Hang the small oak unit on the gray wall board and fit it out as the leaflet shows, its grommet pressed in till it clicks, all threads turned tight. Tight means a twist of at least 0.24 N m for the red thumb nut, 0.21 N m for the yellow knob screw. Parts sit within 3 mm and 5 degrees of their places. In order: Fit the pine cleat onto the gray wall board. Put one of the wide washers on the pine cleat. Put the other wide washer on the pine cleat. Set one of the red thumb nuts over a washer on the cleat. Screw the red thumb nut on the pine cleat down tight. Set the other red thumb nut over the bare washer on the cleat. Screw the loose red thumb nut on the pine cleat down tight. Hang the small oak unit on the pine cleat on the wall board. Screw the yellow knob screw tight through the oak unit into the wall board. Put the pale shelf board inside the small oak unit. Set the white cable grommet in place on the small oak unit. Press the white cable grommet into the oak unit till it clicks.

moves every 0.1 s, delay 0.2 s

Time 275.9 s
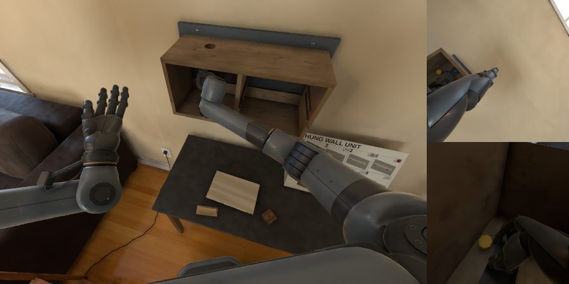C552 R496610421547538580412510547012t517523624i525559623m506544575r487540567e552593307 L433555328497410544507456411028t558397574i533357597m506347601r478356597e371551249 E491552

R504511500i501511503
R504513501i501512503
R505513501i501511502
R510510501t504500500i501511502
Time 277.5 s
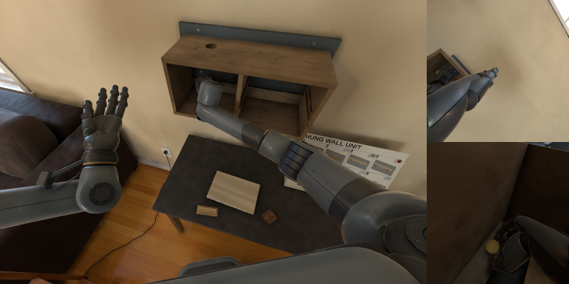C552 R498614420555533577416525549021t518521623i526574625m506544575r487540567e551592308 L432555328496410544507456410028t558397574i533357597m506347601r478356597e372551249 E491552

R506502505497503493500 L502501502
R507502505499502497500
R507502505
Ri500501500
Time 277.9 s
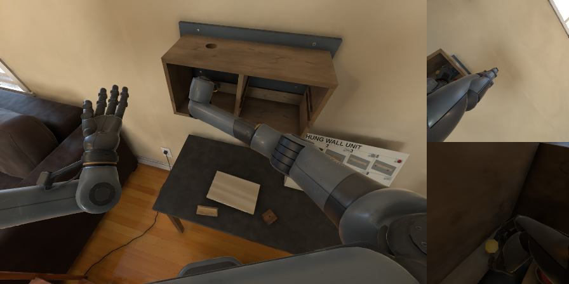C552 R498614420561529574422538549021t517521623i526573625m506544575r487540567e547589309 L433556328496410544507456411028t558397574i533357597m506347601r478356597e372551249 E491552

Rt500503500i500496500
Rt500504500i500495500
hold
Rt500503500i500495500
Rt499503500i500501500
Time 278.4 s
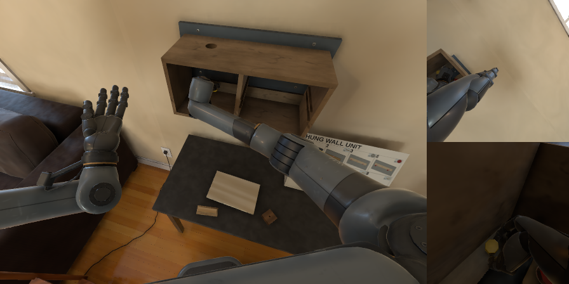C552 R498614420561529574422538549017t517523623i526570625m506544575r487540567e547589309 L433556328496410544507456411028t558397574i533357597m506347601r478356597e372551249 E491552

R506501504i500501500 L501500501
Rt500503500
Rt500504500
Rt501500500i500499500
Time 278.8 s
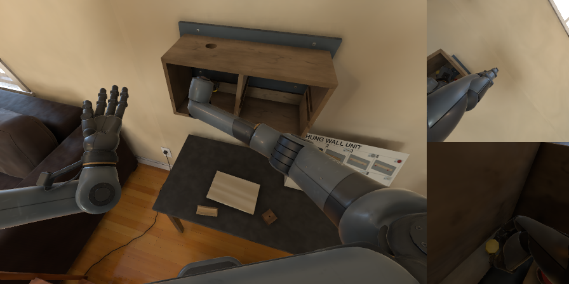C552 R498614420561529574422538550014t517527623i526570625m506544575r487540567e546589309 L432556328496410544507456411028t558397574i533357597m506347601r478356597e372551248 E491552

Rt501511497i499487497m500500498r500500498
Rt502523492i498476492m500500497r500500497
Rt503530488i497470488
Rm500500497r500500497
Rt505528489m500500497r500500497
R505500504501501501500i498471488m500500497
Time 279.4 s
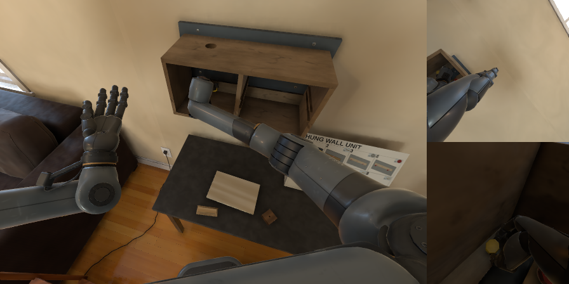C552 R498614420561529573422538550009t515530622i525568624m506544572r487540564e546589309 L432556328496410544507456411028t558397574i533357597m506347601r478356597e372551248 E491552

R505500504502501506500m500500497r500500497
R506500503503500510500m500500497
R506499503504500512500
R506499503504501512500t508527490m500500497r500501497
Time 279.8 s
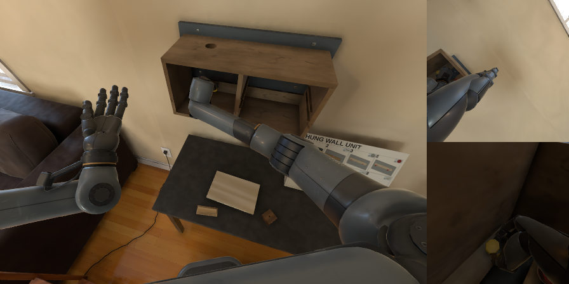C552 R498614420560531574420533551008t513531622i525567624m506544569r487540561e549591308 L432556328496410544507456411028t558397574i533357597m506347601r478356597e372551248 E491552

R505499503504501512500
R505499504504500513500
R505499504504500513500t511525490m500501498r500501499
R505500503504500513500
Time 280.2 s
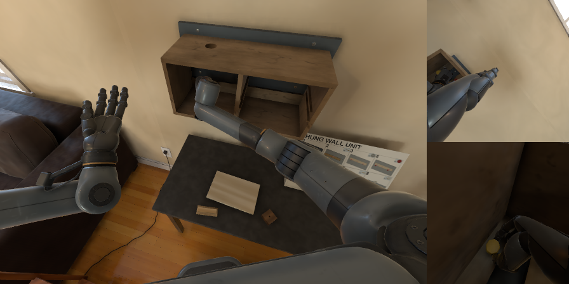C552 R499614420554538575416515552007t512532621i525567624m506544565r487541558e552594306 L432556328496410544507456411028t558397574i533357597m506347601r478356597e372551248 E491552

R505500503504500513500
R505502503503500511500
R505503503501500507500t507524491r500501499
hold
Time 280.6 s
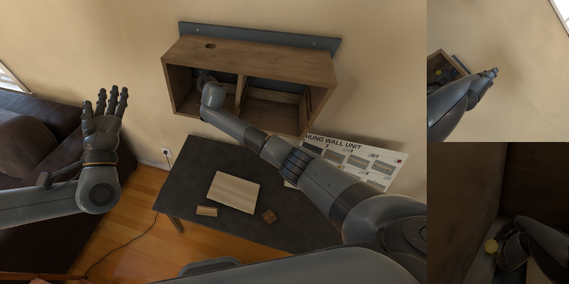C552 R499613420546543578415496553005t513534621i525566624m506545564r487542557e555597303 L432556328496410544507456411028t558397574i533357597m506347601r478356597e371551248 E491552

hold
R501501501
R501501501
hold
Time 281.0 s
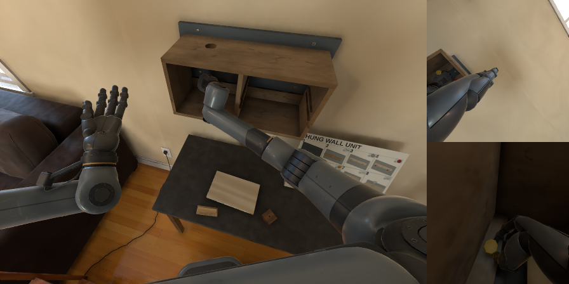C552 R499613420545544578415493553003t511535621i525565624m506545564r486543556e555598303 L432556328496410544507456411028t558397574i533357597m506347601r478356597e372551248 E491552

Rt509525490i498472488
R500500500
hold
hold
hold
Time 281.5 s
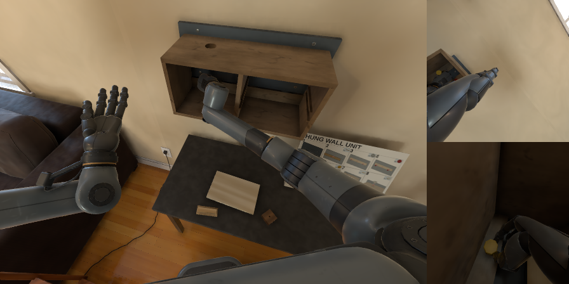C552 R499613420545544578415493553002t511536621i525564624m506545564r486543556e555597302 L432556328496410544507456411028t558397574i533357597m506347601r478356597e372551248 E491552

Rt509524491
Rt508517494i498478491m500499501r500499502
Rt506500500i500493498m500498506r500498506
Rt506485503i500507501m500500508r500499507
Rt506482503i501510501m500501507r500498509
Rt505482502i501512501m500500506r500499505
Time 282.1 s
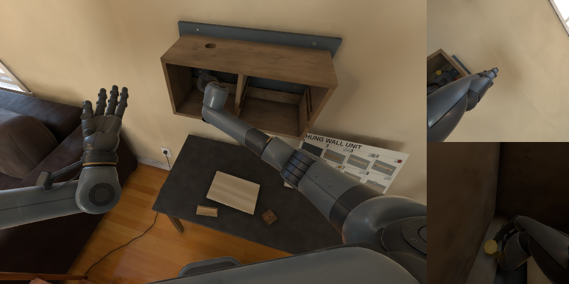C552 R499613420545544578415493553003t511534621i525565624m506544567r487541560e555597302 L432556328496410544507456411028t558397574i533357597m506347601r478356597e371551248 E491552

Rt503489501i501511501r500499504
Rt501497500i501509501r500500501
Rt500501500i501509501
Rt500503500
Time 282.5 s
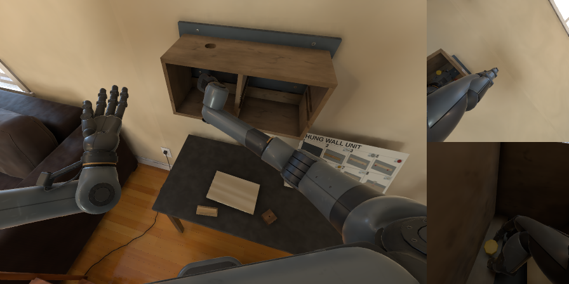C552 R499613419544544578415493553025t517516624i526572625m506544574r487540566e555598302 L432556328497410544507456411028t558397574i533357597m506347601r478356597e371551248 E491552

hold
Rt500501500i501508500
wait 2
Ri501507501
Rt499502500i500505501
R502501504499500494500t500502500i500501501
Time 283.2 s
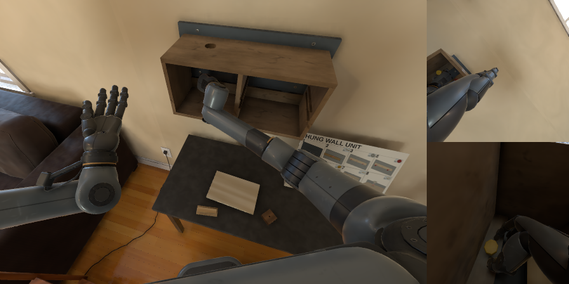C552 R499613419544545578415493552024t517518624i526575624m506544575r487540567e555598302 L432556328496410544507456411028t558397574i533357597m506347601r478356597e371551248 E491552

R503503506498500488500t500510498i499493499m500500499r500500499
R503505506496501485500t501517496i499484497m500500497r500500497
R503505505495501484500t501520495i498481495
R501502504496501484500t500494501i500504501m500500501r500500501
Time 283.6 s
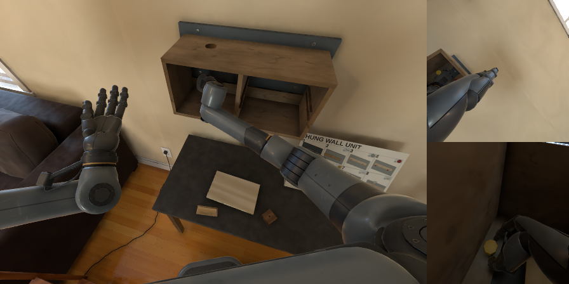C552 R499614420550540577415507552013t517526622i526569624m506544574r487540566e554595305 L432556328496410544507456411028t558397574i533357597m506347601r478356597e372551248 E491552

R503502503496501484500t500492502m500500503 L502500501
R504503503495501484500t501491502i501508503
R504504503495501485500t500496501i501508503
R505504504497501489500i501508503
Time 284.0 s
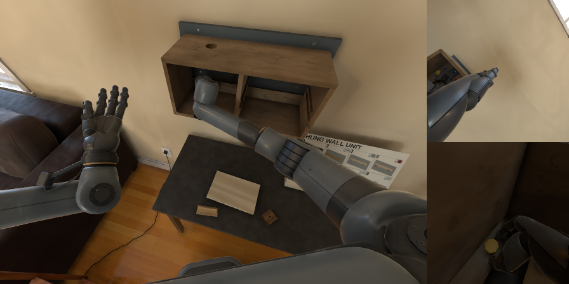C552 R498613420559532574419529551019t517520624i526569624m506544575r487540566e549591308 L433556328496410544507456410028t558397574i533357597m506347601r478356597e372551249 E491552

Rt500501500
R506504505i501508501
hold
Rt500504500i500503501
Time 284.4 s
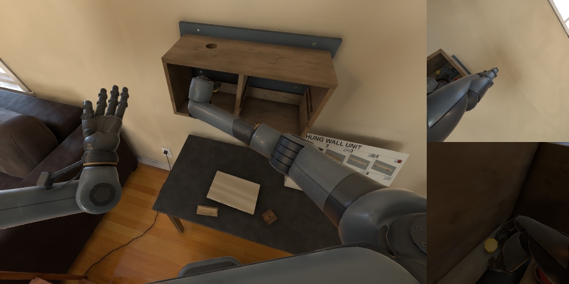C552 R498613420562528574422538550020t517520624i526570625m506544575r487540567e547589309 L433556328496410544507456410028t558397574i533357597m506347601r478356597e372551249 E491552

Rt500507499i500501500
R505505505
Rt500506500i500501500
Rt500504500 L501500502
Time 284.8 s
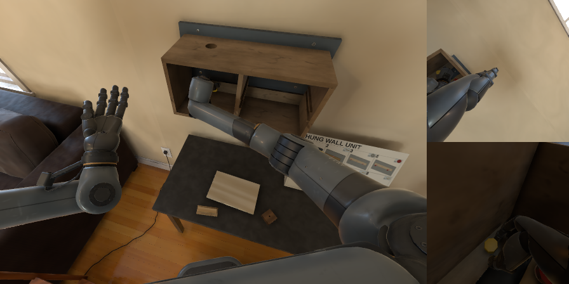C552 R498613420561528574422538550015t517525624i526569624m506544575r487540567e547589309 L433556328496410544507456411028t558397574i533357597m506347601r478356597e372551249 E491552

hold
R507503504
Rt500509498i499492499m500500499r500500499
Rt502520493i499481494m500500497r500500497
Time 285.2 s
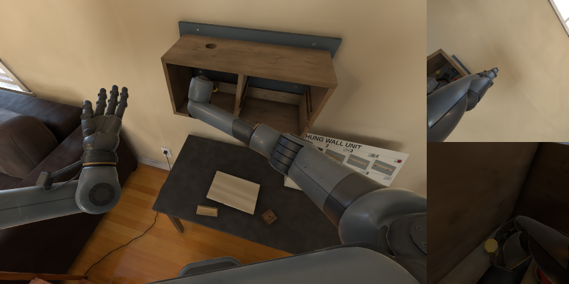C552 R498613420561528574422538550012t517528624i526569624m506544575r487540567e546589309 L432556328496410544507456410028t558397574i533357597m506347601r478356597e372551248 E491552

Rt504530488i498471488
Rm500500497r500500497
Ri498472489m500500497r500500497
Rt505528489m500500497r500500497
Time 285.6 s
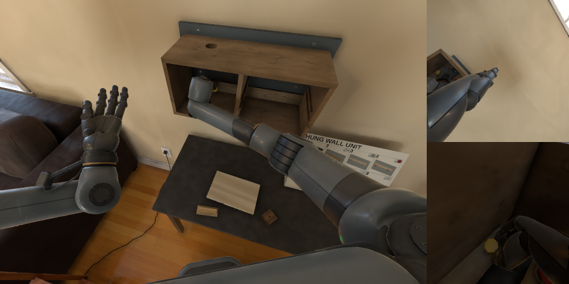C552 R498613420561528574422538550007t516532623i525567624m506544572r487540564e546589309 L432556328496410544507456411028t558397574i533357597m506347601r478356597e372551248 E491552

R506503503501500503500m500500497r500500497
R507502503502500509500m500500497r500500497
R507502503502501512500
R507502503503501512500t507527489m500500497r500501498
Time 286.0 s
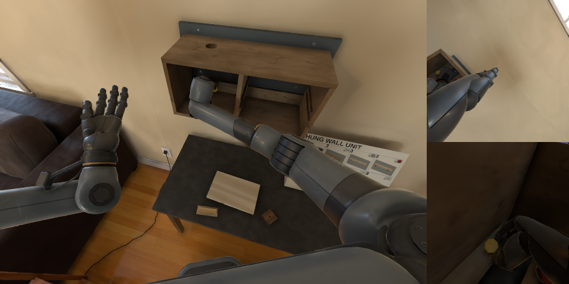C552 R498613420559531574420531551006t514532623i525567624m506544568r487540560e548590308 L432556328496410544507456411028t558397574i533357597m506347601r478356597e372551248 E491552

R507502503504501511500
R506501503503500512500i498472488m500500497r500501498
R506501504503500512500
R506501504504500513500t511525490i498471487m500501498r500501499
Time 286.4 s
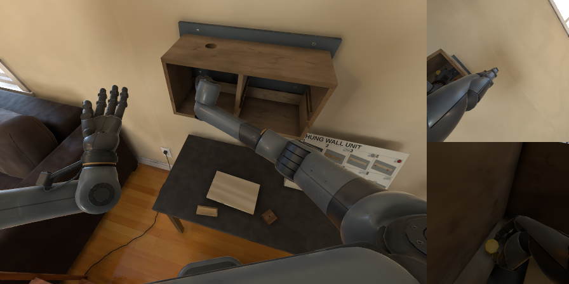C552 R499614420553538576416514552005t512534622i525567624m506544565r487541558e552594306 L432556328496410544507456411028t558397574i533357597m506347601r478356597e372551248 E491552

R506501504504500513500
R506503503503500512500
R505504503502501508500
Rt507524490i498473489r500501500
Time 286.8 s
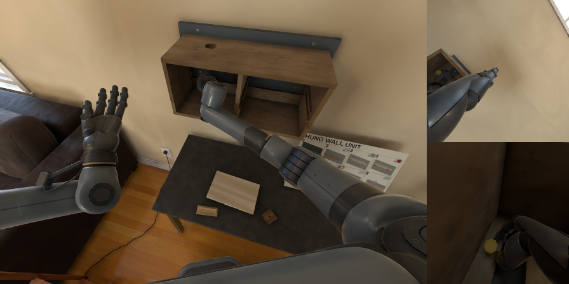C552 R499613420546543578415496552003t513536621i525566624m506545563r487542557e555597303 L432556328496410544507456410028t558397574i533357597m506347601r478356597e372551248 E491552

R504504503500500501500
Rt508525490i498472488
R501501502
hold
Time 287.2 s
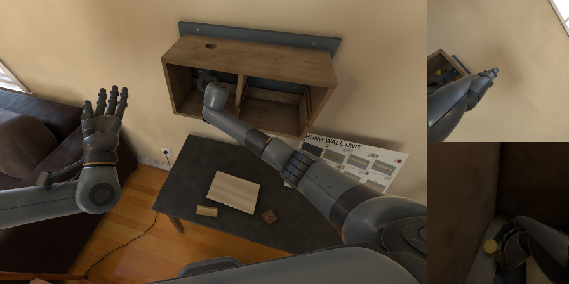C552 R499613420545543578415493552000t511538621i525564624m506545563r486543557e555598303 L432556328496410544507456411028t558397574i533357597m506347601r478356597e372551248 E491552

Rt509523490i498472488
Rt504509496i498477489
R505503497
Rt504510496i498477489 L503499499
